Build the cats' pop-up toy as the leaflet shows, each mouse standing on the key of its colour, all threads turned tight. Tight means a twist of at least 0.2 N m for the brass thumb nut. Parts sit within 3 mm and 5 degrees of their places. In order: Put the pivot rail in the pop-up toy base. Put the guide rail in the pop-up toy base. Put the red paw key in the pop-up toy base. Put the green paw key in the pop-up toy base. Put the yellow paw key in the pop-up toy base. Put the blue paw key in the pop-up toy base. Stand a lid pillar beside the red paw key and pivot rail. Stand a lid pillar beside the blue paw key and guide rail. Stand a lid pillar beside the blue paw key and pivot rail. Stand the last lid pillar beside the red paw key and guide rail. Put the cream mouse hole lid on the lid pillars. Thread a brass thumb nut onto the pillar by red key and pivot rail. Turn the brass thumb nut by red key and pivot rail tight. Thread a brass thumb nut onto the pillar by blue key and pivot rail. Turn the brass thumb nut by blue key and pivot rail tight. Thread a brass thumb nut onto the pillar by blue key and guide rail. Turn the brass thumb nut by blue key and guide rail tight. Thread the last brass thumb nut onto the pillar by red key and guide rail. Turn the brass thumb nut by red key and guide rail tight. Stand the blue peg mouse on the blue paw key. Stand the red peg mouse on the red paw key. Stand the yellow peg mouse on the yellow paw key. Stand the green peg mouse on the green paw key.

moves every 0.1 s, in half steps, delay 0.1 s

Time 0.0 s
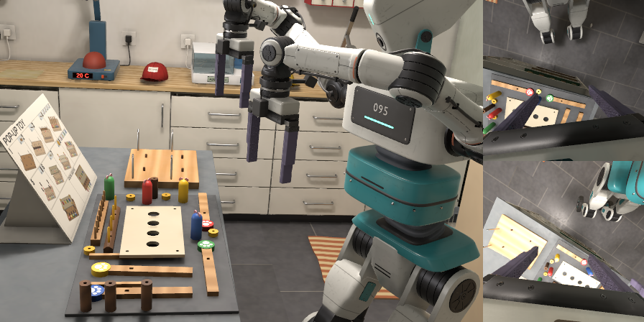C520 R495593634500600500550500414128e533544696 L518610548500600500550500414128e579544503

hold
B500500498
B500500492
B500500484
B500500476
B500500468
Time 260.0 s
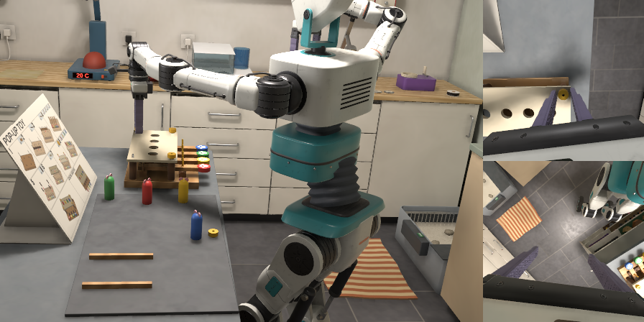C520 R560593770500600500437500422128e631544757 L419644711500600500467500594035e454579645

L500500500500478500500
hold
hold
L500500500500500500465
hold
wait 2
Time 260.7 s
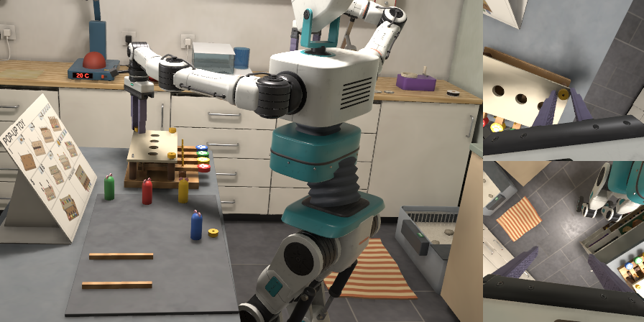C520 R560593770500600500437500422128e631544757 L419644711500600501441500581035e454579644

hold
hold
L500500500500506500500
L500500500500530500500
L500500500500556500500
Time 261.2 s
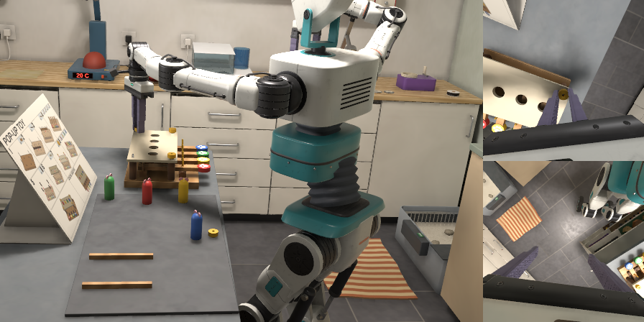C520 R560593770500600500437500422128e631544757 L419644711500600500445500584023e454579644

L500500500500568500500
L500500500500572500500
L500500500500572500500
L500500500500570500500
L500500500500570500500
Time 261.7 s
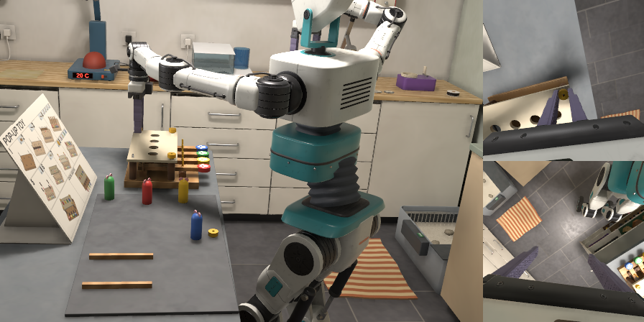C520 R560593770500600500437500422128e631544757 L419644711500600500508500600023e454579644

L500500500500570500500
L500500500500570500500
L500500500500572500500
L500500500500572500500
L500500500500570500500
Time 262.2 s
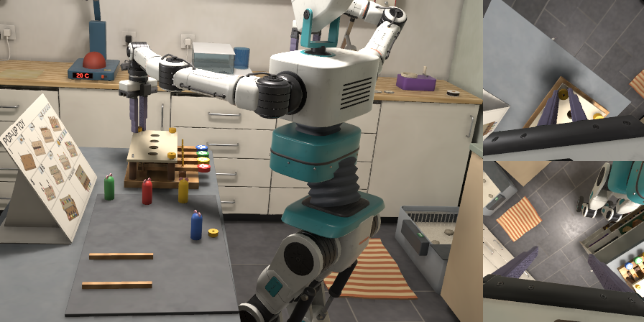C520 R560593770500600500437500422128e631544757 L419644711501600500569500573023e454579645

L500500500500570500500
L499500502500570500500
L500500503500570500500
L500500503500572500500
L502500501500572500500
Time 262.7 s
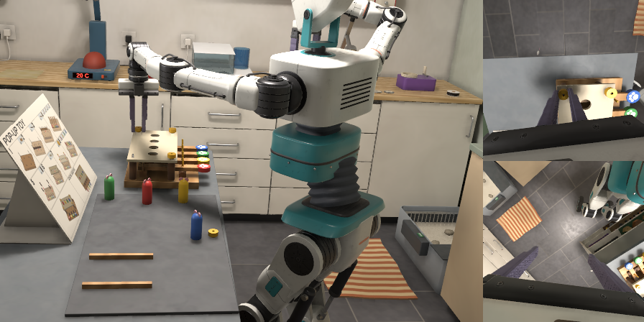C520 R560593770500600500437500422128e631544757 L419644711500600500599500514023e455579645

L502500501500570500500
L502500501500570500500
L502500501500572500500
L502500501500572500500
L502500501500568500500
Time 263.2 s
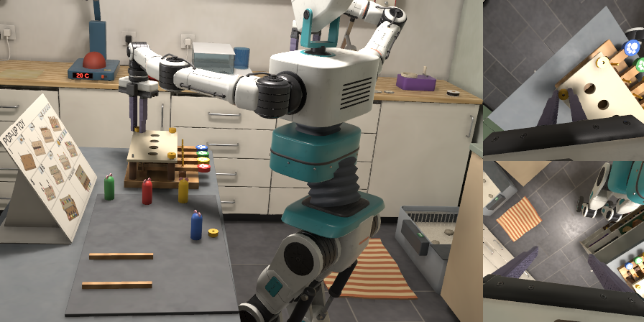C520 R560593770500600500437500422128e631544757 L419644711500600500586500449023e455579645

L502500501500552500500
L502500501500534500500
L500500500500490500500
hold
hold
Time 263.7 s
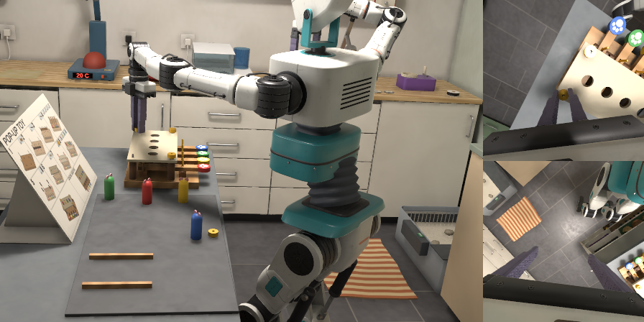C520 R560593770500600500437500422128e631544757 L419644711500600500571500430023e455579645

hold
hold
L498500499500514500500
L498500499500528500500
L498500499500522500500
L500500500
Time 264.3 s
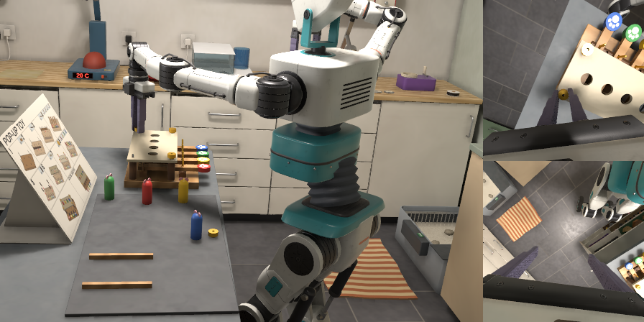C520 R560593770500600500437500422128e631544757 L419644711500600500564500423024e455579645

hold
hold
L500500500500502500517
hold
hold
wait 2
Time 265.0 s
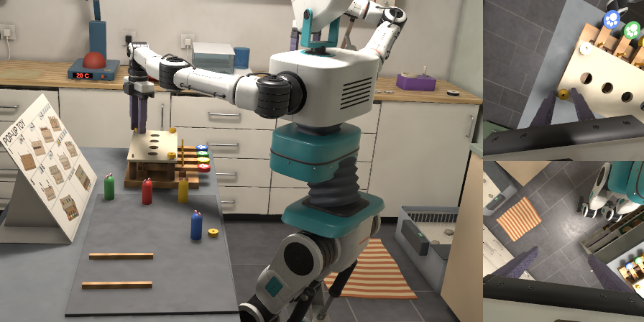C520 R560593770500600500437500422128e631544757 L418644711500600500562500422040e455579645

hold
L500492500
L500476500
L502464501
L502462501
L500472500
